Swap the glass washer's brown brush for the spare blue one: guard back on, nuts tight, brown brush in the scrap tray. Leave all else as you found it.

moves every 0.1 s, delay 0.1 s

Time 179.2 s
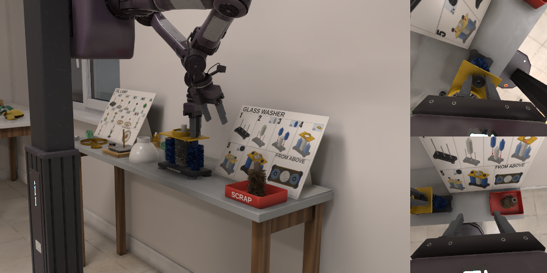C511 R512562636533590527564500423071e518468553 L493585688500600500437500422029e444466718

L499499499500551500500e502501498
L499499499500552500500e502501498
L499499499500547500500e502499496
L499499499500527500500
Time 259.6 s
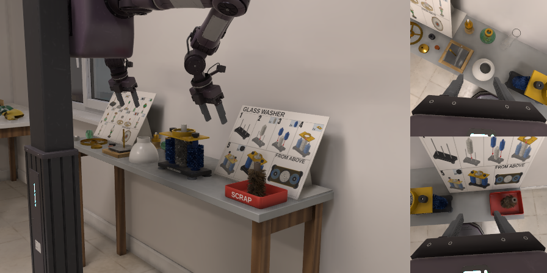C511 R512562636533590527564500423071e518468553 L422563746521590537588500452070e340468739

hold
hold
hold
hold
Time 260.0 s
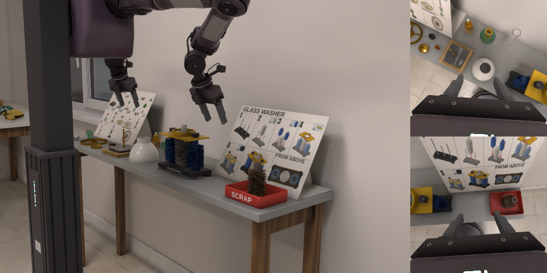C511 R512562636533590527564500423071e518468553 L422563745521590537588500452070e340468739

hold
hold
hold
hold
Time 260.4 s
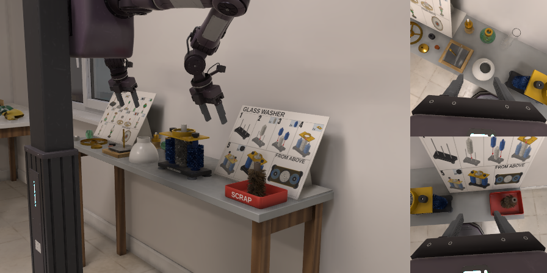C511 R512562636533590527564500423071e518468553 L422563745521590537588500452070e340468739

hold
hold
hold
hold
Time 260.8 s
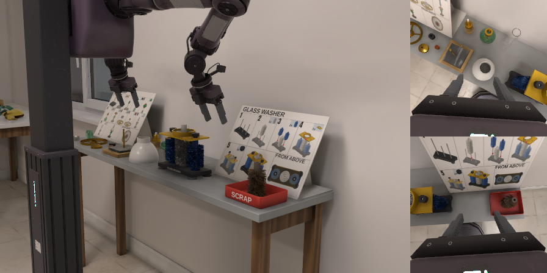C511 R512562636533590527564500423071e518468553 L422563745521590537588500452070e340468739

hold
hold
hold
hold
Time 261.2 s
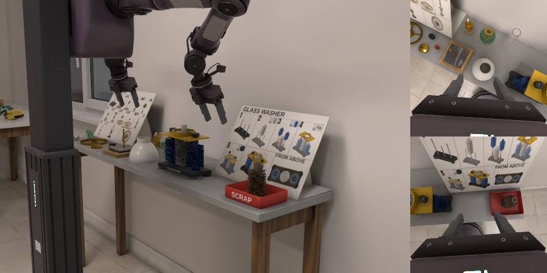C511 R512562636533590527564500423071e518468553 L422563745521590537588500452070e340468739

done
